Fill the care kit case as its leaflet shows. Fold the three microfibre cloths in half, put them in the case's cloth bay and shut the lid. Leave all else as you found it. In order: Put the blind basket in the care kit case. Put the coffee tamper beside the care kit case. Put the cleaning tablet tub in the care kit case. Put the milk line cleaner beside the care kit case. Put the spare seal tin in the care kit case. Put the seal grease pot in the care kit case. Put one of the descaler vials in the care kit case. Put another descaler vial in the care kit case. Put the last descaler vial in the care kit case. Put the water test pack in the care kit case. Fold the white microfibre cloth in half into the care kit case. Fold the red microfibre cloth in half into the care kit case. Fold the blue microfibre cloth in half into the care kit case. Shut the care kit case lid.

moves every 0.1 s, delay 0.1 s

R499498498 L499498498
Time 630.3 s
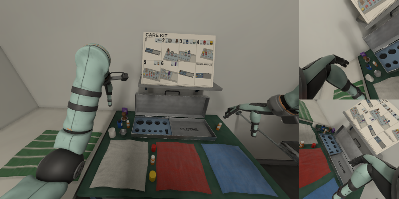C531 R590566320500600500467500594080t513490603i518589604m503590605e635554243 L460558346500600500534500406080t513510603i518411604m503411605e449571282 E480523

E507510
E523536
E543568
E559593
E563600
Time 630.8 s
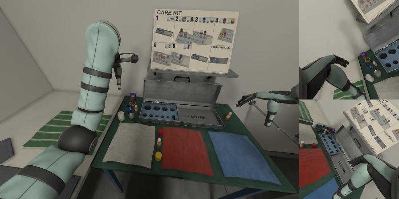C544 R603560307500600500481500598080t513490603i518589604m503590605e636548225 L478552353500600500519500402080t513510603i518411604m503411605e458566291 E489537

E555586
E535555
hold
hold
hold
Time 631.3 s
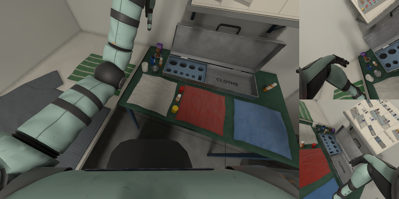C562 R616555291500600500500500600080t513490603i518589604m503590605e633543204 L503547359500600500500500400080t513510603i518411604m503411605e471560303 E500554

hold
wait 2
L500504500500501500500e489501504
L501511503500502500500e478502507
L501518506500503500500t500495501i500503501m500502500e471502509
L502524508500504499500t500498501i500502501e469503508
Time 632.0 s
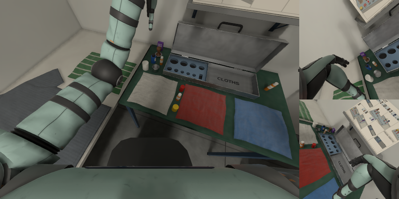C562 R616555291500600500500500600080t513490603i518589604m503590605e633543204 L504550361499600500498500400080t513510603i518411604m503411605e463561306 E500554

L504531511500505499500t500494501i500504501e471504506
L505535513500506499500t500499500m500502500e473504504
L505537513500506499500i500501500m500503500e477503503
L505538513500506499500t499500500e485506500
L505538513500506499500t500496501m500501500e493510498
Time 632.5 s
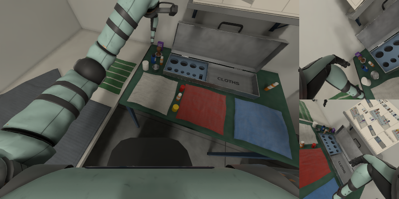C562 R616555291500600500500500600080t513490603i518589604m503590605e633543203 L507569368499600500488500401077t513506604i518418606m504414605e451563307 E500554

L506537513500507499500t500489501i500501500m500502500
L506537514500507499500t500499500i500499499m500503500
L505537514501506499500t500500499i500498499m500504500
L505538512501505499500t500503499i500496498
L505538510i500496498m500503500
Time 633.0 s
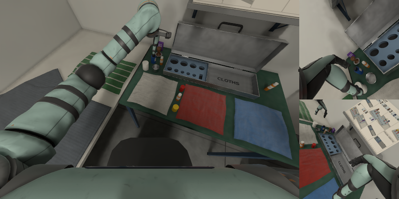C562 R616555291500600500500500600080t513490603i518589604m503590605e633543203 L510591376500600500476499403069t513502605i517421607m504418605e452569306 E500554

L504533508501502500500
L503528506t500499500
L502521504t500492501m500502500
L501514502t500499500i500494498m500501500
R499498499 L500507500i500497498
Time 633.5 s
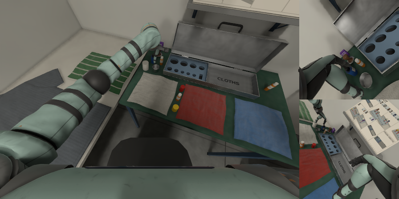C562 R616555291500600500500500600080t513490603i518589604m503590605e633543203 L513607380499600500474500403065t513499605i517421607m504421605e455572304 E500554

Li500497498
L499498499i501498499
Li501497498
Li501497498 E502500
Lt500497500i500494498m500501500 E518500
Lt500487501i499500500m500504500 E542500
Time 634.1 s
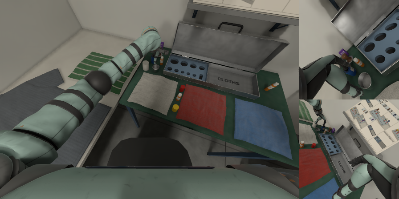C562 R617555289500600500502500600080t513490603i518589604m503590605e633543201 L516609380500600500472500404066t513500604i518421607m504421605e457572305 E501554

Lt501478500i499507501m500507500 E563500
Lt501476499i500511501m500508500 E565500
Lt501483498i500511500 E545500
Lt500492499i500510498
Li500505497m500501500
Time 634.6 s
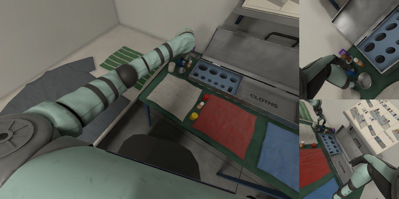C562 R628555257500600500528500596080t513490603i518589604m503590605e621543168 L554609371500600500448500414031t514476604i517435609m504429605e477573314 E516554

Li500503497
Li500499498
hold
Li500499500
hold
Lt499514501i501495500m500503500
Lt499519501i501490500m500498500
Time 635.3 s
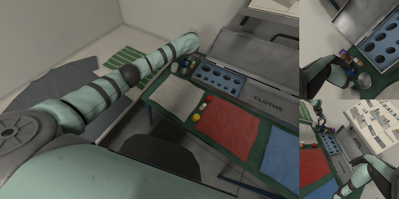C562 R629555255500600500529500596080t513490603i518589604m503590605e620543167 L556609370500600500447500415030t513476604i517437606m504430605e478573314 E517554

Lt499523500i501485499m500492500
Lt500517500i500487500m500490500
hold
hold
hold
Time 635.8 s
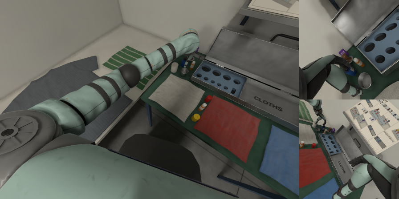C562 R629555255500600500529500596080t513490603i518589604m503590605e620543167 L556609371500600500447500415067t513501605i518421606m504421605e478573314 E517554

L497498499m500499500
L493498499500499500500 B501499498
L490498500 B502497495
L487499500500498500500 B503496492
L484499500 B504495491
L480499500500498500500 B506494489
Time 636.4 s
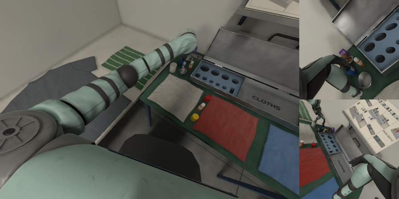C562 R629555255500600500529500596080t513490603i518589604m503590605e620543166 L551609371500600500449500414068t513501605i518421606m504420605e474576316 E517554

L475499501499497500500 B507493487
L473499501499497500500 B507492485
L471498500500497500500e475509503 B507491483
L468498498500496500500e472509502 B508490482
L466499498500496500500 B509489481
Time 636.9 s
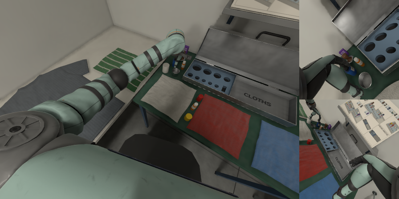C562 R629555255500600500529500596080t513490603i518589604m503590605e620543166 L539609371500600500453500412068t513501605i518421606m504420605e463580316 E517554

L464499498500496500500 B509488480
L463499498499496500500 B509488478
L462499497499496500500 B510488478
L460499496500495500500 B510488477
L460499496500495501500 B510487477
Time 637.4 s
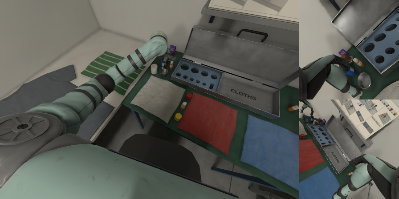C562 R629555255500600500529500596080t513490603i518589604m503590605e620543166 L517609370501600500461500408068t513501605i518421606m504420605e445588316 E517554

L460499495500496501500 B510487477
L461498494500496500500 B510488478
L462498494499495500500 B510488478
L462499494499495500500 B510488478
L465499494500496500500 B510488479
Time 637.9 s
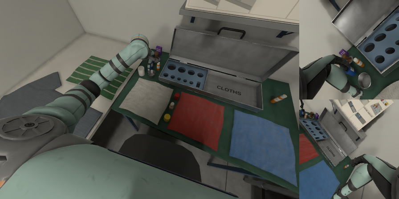C562 R629555255500600500529500596080t513490603i518589604m503590605e620543166 L496609368501600500469500405068t513501605i518421606m504420605e428591311 E517554

L467499493500496501500 B509489480
L469499493499496501500 B508490482
L470498493500497500500 B507491483
L473499493500497500500 B507492485
L477499493 B506493486
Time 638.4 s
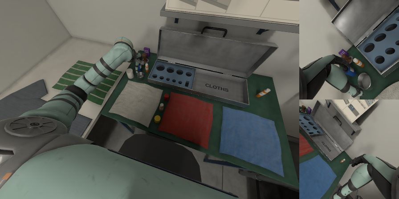C562 R629555255500600500529500596080t513490603i518589604m503590605e620543166 L481609364500600501475501403068t513501605i518421606m504420605e415591304 E517554

L480499495500498500500 B505493488
L483499496500498500500 B505494491
L488498496 B504496493
L491499497500499500500 B502498494
L493499498500499500500 B501498497
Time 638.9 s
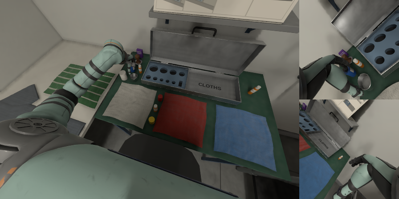C562 R629555255500600500529500596080t513490603i518589604m503590605e620543166 L470609362500600500479500402068t513501605i518421606m504420605e406590300 E517554

hold
hold
hold
L499504500t500501500m500501500
L499509500t500497500i500502500
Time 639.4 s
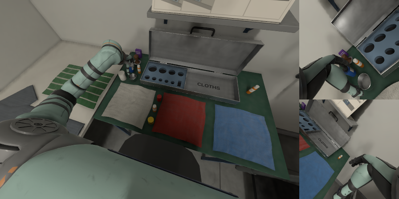C562 R629555255500600500529500596080t513490603i518589604m503590605e620543167 L470609362500600500479500402068t513501605i518421606m504420605e406590300 E517554

L499514500t501485501i500509501m500505500
L499519500t500497500i500502500m500502500
L499523500500499500500t500494500i500504500m500503500
L499525500t499505499i500497499m499500500
L499522500t500496500i500502500m500503500
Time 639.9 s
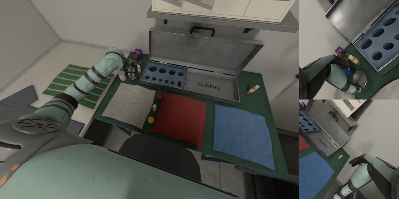C562 R629555255500600500529500596080t513490603i518589604m503590605e620543167 L469618362500600500480500402057t513494605i518425606m504424605e407594296 E517554

L499518499t500504499i500498499m500499500
L499511499
L499506500i500498500
L500503499
L500500499t500501500
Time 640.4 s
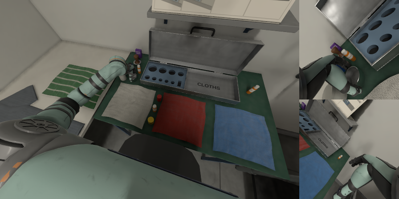C562 R629555255500600500529500596080t513490603i518589604m503590605e620543167 L469628362500600500480500402061t513497604i518424605m503423605e408597293 E517554

hold
hold
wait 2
L499497499
hold
L499498499
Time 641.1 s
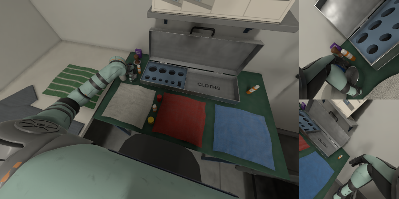C562 R629555255500600500529500596080t513490603i518589604m503590605e620543167 L469627362500600500480500402062t513498604i518424606m503423605e407597293 E517554

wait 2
L499499499t500498500i500499500
L499500499t500493500i500502500m500502500
Lt500497500i500501500
Lt500494500i500504500m500505500
Lt500495500i500504500m500505500
Lm500505500
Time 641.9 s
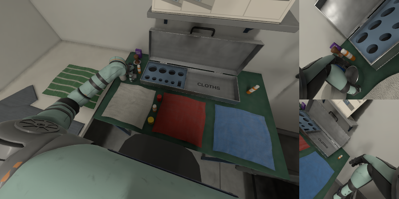C562 R629555255500600500529500596080t513490603i518589604m503590605e620543167 L469628362500600500480500402054t513493604i518426606m503426605e407597293 E517554

Lt500495500i500504500m500505500
Lt500496500i500504500m500505500
Lt500501500i500504500m500501500
Lt500501500i500499500
Lt500496500i500501500m500501500
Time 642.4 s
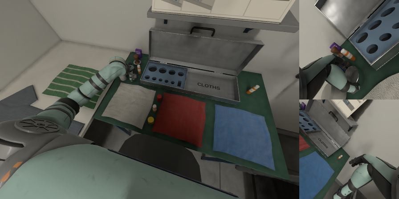C562 R629555255500600500529500596080t513490603i518589604m503590605e620543167 L469628362500600500480500402047t513490604i518430606m503431605e407597293 E517554

Lt500490499i500504499m500503499
Lt500488499i500507499m500504499
hold
Lt501489499i500507500m500506500
hold
hold
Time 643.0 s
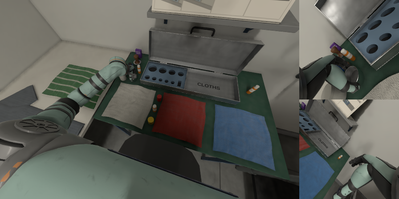C562 R629555255500600500529500596080t513490603i518589604m503590605e620543167 L469628362500600500480500402045t513488604i518431605m503431605e407597293 E517554

L499492499m500505499
L499485499
L500477500
L501471500
L508473498500501500500
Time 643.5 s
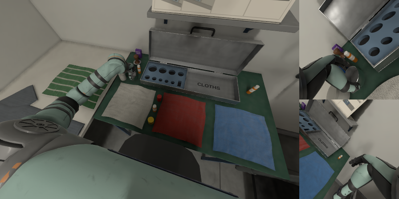C562 R629555255500600500529500596080t513490603i518589604m503590605e620543167 L470620362500600500480500402044t513489605i518431605m503431606e407594296 E517554

L516478497500503500500
L526487496500504500500
L533494496500505500500
L536497497500505499500
L536498500500505499500
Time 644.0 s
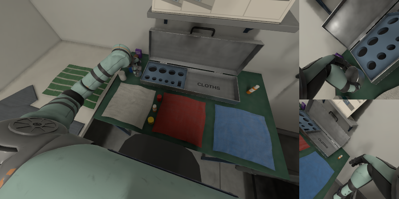C562 R629555255500600500529500596080t513490603i518589604m503590605e620543167 L483613361500600500474500404044t513489605i518431605m503431605e417594303 E517554

L535498506500505500500
L534499511500504500500
L533499515500503499500
L533499517501503499500
L533500517501503500500
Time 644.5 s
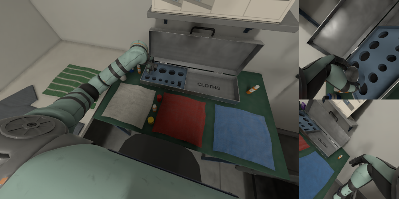C562 R629555255500600500529500596080t513490603i518589604m503590605e620543167 L500613365500600499467499406044t513489605i518431605m503431605e430592309 E517554

L532500517501503500500
L530501517501503499500
L526503515500503499500
L516509509
L505513503t499488498
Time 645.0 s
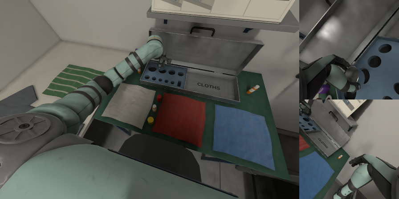C562 R629555255500600500529500596080t513490603i518589604m503590605e620543166 L518615375499600499462499408044t513489605i518431605m503431605e447587315 E517554

L500511501501500499500
L498507500
L498503499
hold
hold
